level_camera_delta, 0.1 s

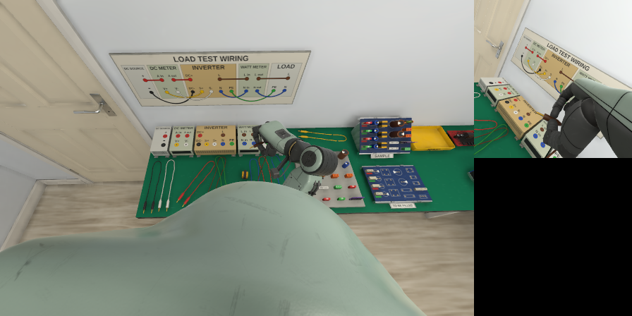R 81 584 375, -26 93 26, -38 -35 86, 0, tips 24 45 129, 26 67 131, 8 55 75, -14 52 67. Base. Head 15 61. Camera 888, 0 88 48, 100 0 0

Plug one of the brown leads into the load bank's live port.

R518513529504505483500t502517491i503483488m500500500r500500500 B500500500 E501500
